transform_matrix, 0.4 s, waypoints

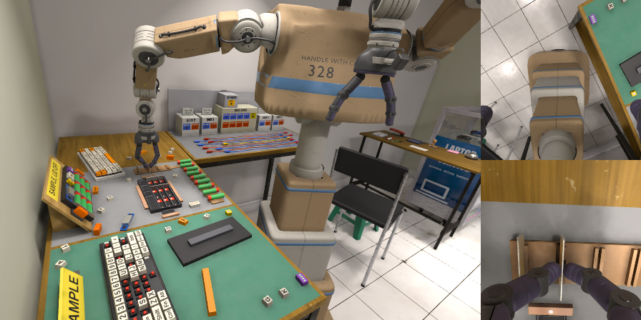R -154 -613 29, 0 0 -100, -43 90 0, 1, tips 0 -8 146, 0 10 147. L 283 -26 380, 0 0 -100, 0 -100 0, 126, tips 0 75 146, 0 -74 147. Base. Camera 827 -379 482, -91 14 -38, 10 99 11
right matrix: -0.904 -0.427 0.001 -0.154 -0.427 0.904 0.000 -0.613 -0.001 0.000 -1.000 0.029; gripper: 0.001; thumb: 0.000 -0.008 0.146; index: 0.000 0.010 0.147
left matrix: 1.000 0.000 -0.002 0.283 0.000 -1.000 0.002 -0.026 -0.002 -0.002 -1.000 0.380; gripper: 0.126; thumb: 0.000 0.075 0.146; index: 0.000 -0.074 0.147
base: 0.000 0.000 0.000

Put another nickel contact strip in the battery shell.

right matrix: -0.904 -0.427 0.001 -0.153 -0.427 0.904 0.000 -0.613 -0.001 0.000 -1.000 0.038; thumb: 0.000 0.001 0.142; index: 0.000 -0.005 0.141
left matrix: 1.000 0.000 -0.001 0.283 0.000 -1.000 0.001 -0.026 -0.001 -0.001 -1.000 0.380
